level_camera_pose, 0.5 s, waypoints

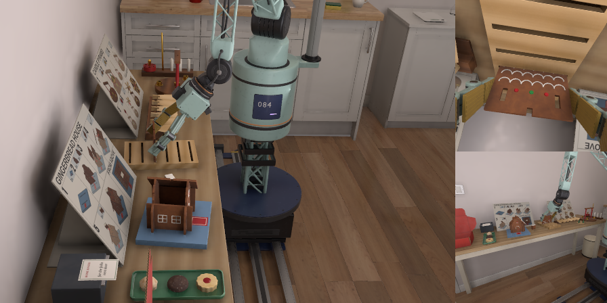R -206 874 1555, -63 77 -10, 16 0 -99, 135. Base. Camera 944, 3 50 86, 100 -6 0
R449719639437577490516500401135 B500500500

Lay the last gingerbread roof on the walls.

R449706635435575487517497401126
